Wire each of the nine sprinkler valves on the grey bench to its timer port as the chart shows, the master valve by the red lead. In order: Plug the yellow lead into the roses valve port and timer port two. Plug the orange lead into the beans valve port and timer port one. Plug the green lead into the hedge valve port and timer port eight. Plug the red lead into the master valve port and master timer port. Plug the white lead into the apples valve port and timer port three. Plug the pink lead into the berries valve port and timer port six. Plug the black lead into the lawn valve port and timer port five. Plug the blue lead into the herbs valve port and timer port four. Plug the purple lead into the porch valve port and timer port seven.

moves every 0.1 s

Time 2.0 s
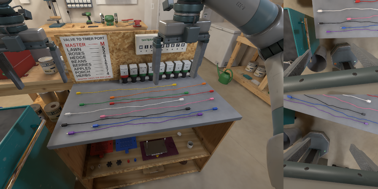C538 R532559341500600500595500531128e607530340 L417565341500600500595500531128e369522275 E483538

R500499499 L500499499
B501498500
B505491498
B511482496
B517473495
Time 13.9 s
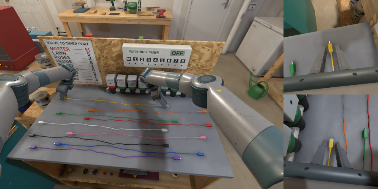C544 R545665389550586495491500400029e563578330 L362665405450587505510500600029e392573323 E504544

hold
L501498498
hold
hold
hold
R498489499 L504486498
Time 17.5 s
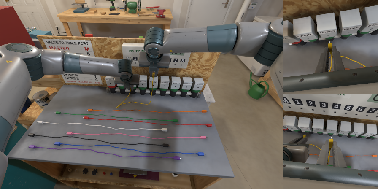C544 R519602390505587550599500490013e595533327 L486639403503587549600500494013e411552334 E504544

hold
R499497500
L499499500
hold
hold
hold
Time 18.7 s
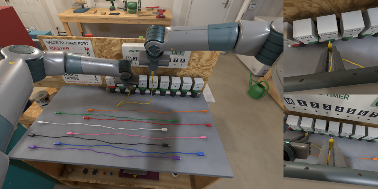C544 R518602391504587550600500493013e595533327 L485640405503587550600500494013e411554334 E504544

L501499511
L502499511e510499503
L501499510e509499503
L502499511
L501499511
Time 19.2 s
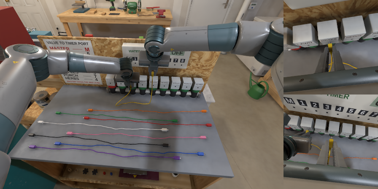C544 R518601391504587550600500493013e595533328 L485640410503587549600500494013e414553336 E504544

L501499511
L500500511
L500500508
hold
hold
L500500503
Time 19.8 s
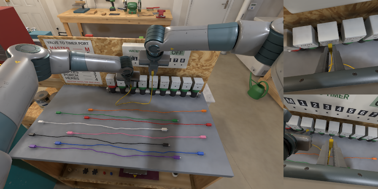C544 R518601391504587550600500493013e595533328 L486640412503588548600500494013e415554337 E504544

L500500501502500500518
hold
hold
L500499498
L500496495
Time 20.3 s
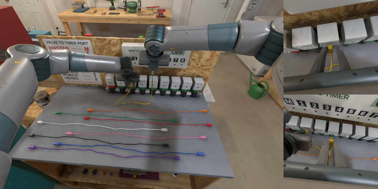C544 R518602391503587550600500493013e595533327 L485641411503587549600500494031e415554335 E504544

L499493487
L498490477
L497486465
L497482455e480486493
L496479447e478486492
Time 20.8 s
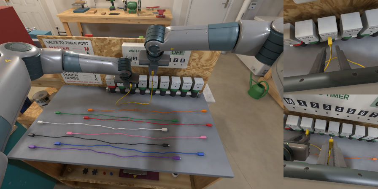C544 R518601391503587550600500493013e595533327 L485637402503587550600500494031e410551333 E504544

R499499498 L494477442e478482491
R491499499 L487477441500500500500
R481499500 L479479444
R469498503 L466484457
R461499507 L457490471e459493478
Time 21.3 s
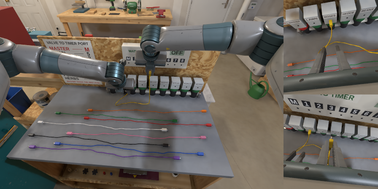C544 R513602391503587550600500493013e590533329 L479628380503586551600500494031e397545328 E504544

R463501519 L455495484
R471502532 L461497492
R484502540 L476499495
R495502540501499501500
R502501533 L499499498
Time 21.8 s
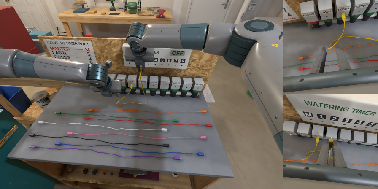C544 R503603403504587549600499493013e576536332 L466628376503587550600500494031e386545320 E504544

R505500525
R503500514
R502499506
hold
R501499499
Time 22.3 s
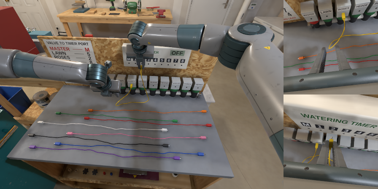C544 R503604410503587550600500494013e574538332 L465628375503587550600500494031e385545320 E504544

hold
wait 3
L501499499
hold
hold
R501498504
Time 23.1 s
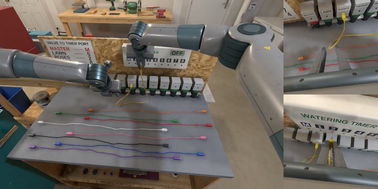C544 R503604410503587550600500494013e574538332 L465628376503587550600500494031e385545320 E504544

R502498510
R502498513
R502499512
R502498511
R502498510
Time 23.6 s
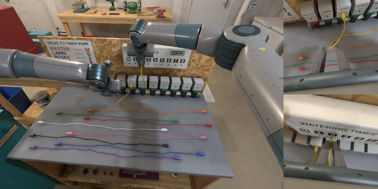C544 R503603415503587549600500494013e571539332 L465628376503587550600500494031e385545320 E504544

R502499511
R502499511
R502499510
hold
hold
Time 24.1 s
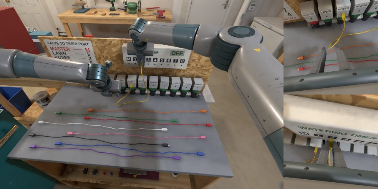C544 R503603417503588548600500494013e569540333 L465628376503587550600500494031e385545321 E504544

hold
R501499502
R501499500502500500517
R501499499
L501499499
hold
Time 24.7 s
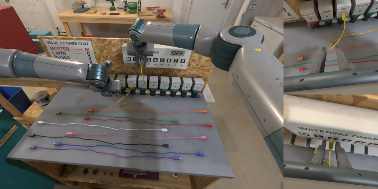C544 R503604417503587549600500494030e570539332 L465628376503587550600500494031e385545320 E504544

R501496494 L500498497500499500500
R500494485 L494501498500493500500
R499492474500501500500 L486505500500486500500
R499489458500505500500 L480508501500480500500
R502489447500510500500 L478509501500478500500e505507504
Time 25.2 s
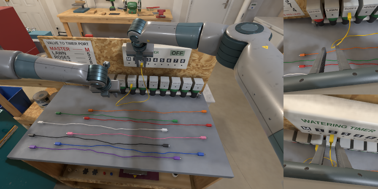C544 R503602410504587550600500492030e573537332 L462629376497587550600500506031e385546321 E504544

R514494442500516500500 L477508500500477501500e506505505
R529503444500521500500 L477508500500477501500e509506506
R546515456499524500500 L478508500500477501500e506507505
R558525470499525500500 L478509501500477500500e508508505
R564530482499525500500 L478509501501477500500e506509504
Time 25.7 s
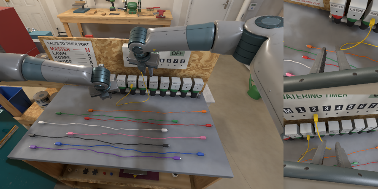C544 R515604391517586548594500466030e583534331 L452634376481587546593500538031e387549322 E504544

R566533487499525500500 L477509501500477500500
R565533488499525500500 L477509500500477501500
R565532488499525500500 L477508500500477501500
R565532489500525500500 L477509500500477501500
R566533489500525500500 L477509500500477500500
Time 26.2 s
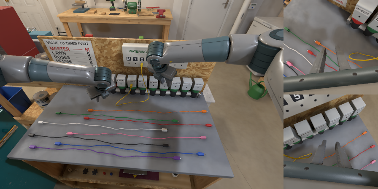C544 R541617387532587538576500435030e596541328 L442637377467587537575500566031e389552323 E504544

R565533490500525500500e526518493 L477509500500477500500
R565533489499525500500e526519492 L478510500501477500500
R564532489500525499500 L478510500501477501500
R564532489500525499500 L478511500500478501500e507508504
R565533489500525499500 L478512500500478500500
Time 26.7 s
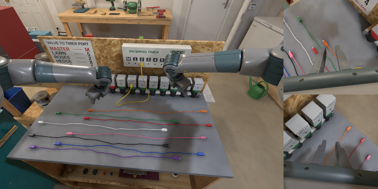C544 R567631383544587524549500413030e608549325 L433642377457587525550500587031e390556324 E504544

R564533490500525500500 L479512501500477500500
R563535489500525500500 L480514500500477500500
R561535490500524500500 L481515500500477500500
R556536491500522500500 L484518499500477500500
R548534492500520500500 L486519500501478500500
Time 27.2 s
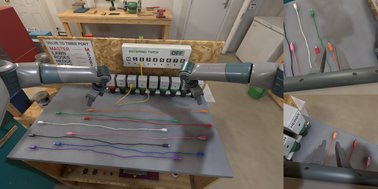C544 R593646380549587507516500401030e618558320 L424648378451587509519501598031e391561325 E504544

R537529493501516500500 L489520500501481500500
R527522495501511500500 L490518500501485501500e510512504
R516513496 L493513499500491500500
hold
L499501499500499500500
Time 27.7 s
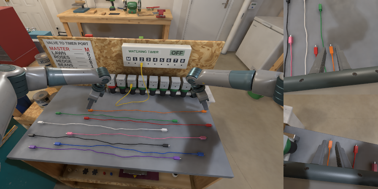C544 R604655378550587500500500400030e621563317 L420655378450587499499501600031e394565326 E504544

hold
hold
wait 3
R499499500
L499499499
hold
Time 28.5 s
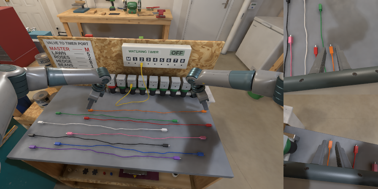C544 R604655378550587500500500400030e621564317 L420655378450587499499500600031e394566326 E504544

R499499499
hold
hold
R500508499500501500500 L501507499
R501517499 L501516499
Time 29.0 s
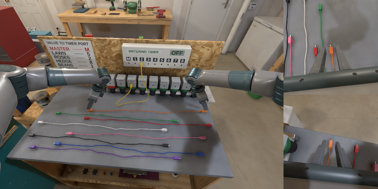C544 R603656379550587500500500400030e621564318 L420656378450587499499500600031e394566326 E504544

R501524499 L501523499
R501523499 L500523499
R500518499 L500518499
R500513499 L500513498
R500507498
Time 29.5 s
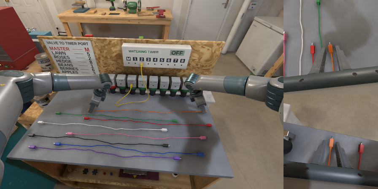C544 R604665378550587500499500400030e619569318 L420665378450587499499501600031e396571326 E504544

hold
hold
R500499499500500500470 L500499499500501500470
hold
hold
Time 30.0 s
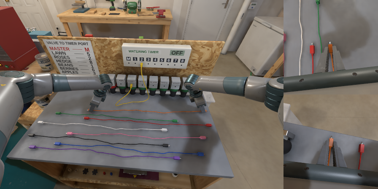C544 R604665378550587500499500400013e618570318 L420665378450587500500501600013e396572326 E504544

L500499499
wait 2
R497489499 L503488499
R493478499 L507477499e501487502
R488465499500495500500 L512464499501506500500e501479504
R483458498500490500500 L515458499500512500500
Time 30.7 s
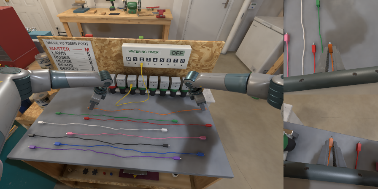C544 R601658378550587501502500400013e619567318 L423658378450587502503500600013e396568326 E504544

R475459498500484500500 L520457500500518500500
R467463497500481500500 L525459502500521500500
R459470498500479500500 L530462504500523500500
R454476498500478500500 L533466506500523500500
R452481498499478500500e490493506 L536468506499523500500e513480507
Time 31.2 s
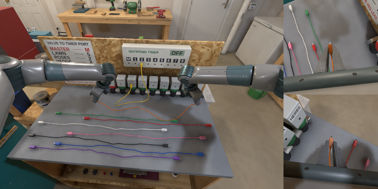C544 R586645378547587515530501405013e619558319 L434643380453587517533500594013e395559327 E504544

R450484497499478500500e482488511 L538470507500523500500e514480507
R450485496500478500500 L539471507500524500500e516480508
R450486496500478500500 L539472507500524500500
R449486496500478500500 L539471507500524500500
R449486497500478500500 L539472506500523500500
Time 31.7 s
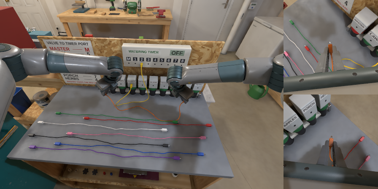C544 R566639377541587529558500419013e612552323 L450631384461587531563500578013e400551330 E504544

R449486497500478500500 L539472507500523500500
R450486497500478500500 L539473507500523500500
R450486497500478500500 L539472507500524500500e513482504
R449486497500478501500 L539472507500524499500
R449486496500478501500 L539472506500524499500
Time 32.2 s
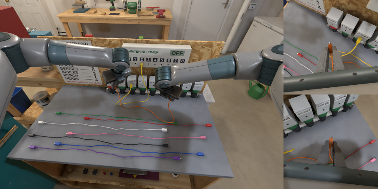C544 R545634376530587540580500441012e603549326 L466620387474587542585500553013e405543331 E504544

R449486497500478501500 L539472507500523499500
R450488502500477500500 L539472507500523500500
R451492509500477500500 L539472508501524500500
R458499520500477500500 L539472511501524500500e511486502
R467506530500478501500 L538474514501524500500
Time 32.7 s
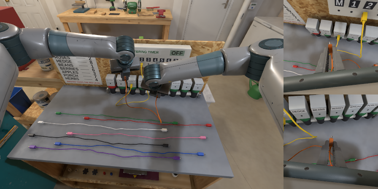C544 R525631379516587547595499469012e594546329 L482609391489587549598500521013e409538332 E504544

R480512538501478501500 L535476521500523500500
R492517543501479501500 L532480527500523500500
R500519544501484501500 L523487535500518499500
R504519542501490501500 L514494539501512499500
R503516534501495500500 L507499537501506499500e515508506
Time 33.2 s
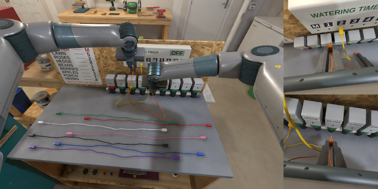C544 R521638396503587549600500492012e593551330 L491603404502587549600500495013e413536333 E504544

R503512526501498500500 L504500530e515504505
R502507515 L502499518501501500500e512503504
R502502507
hold
L500499499
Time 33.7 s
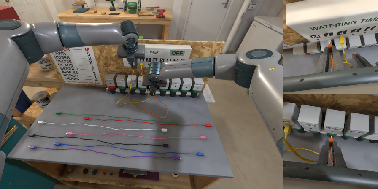C544 R522641402503587550600500494012e591554330 L492603411503587550600500494013e416537334 E504544

hold
hold
L500499499
hold
R501499500 L501498500
R501499505 L501498505
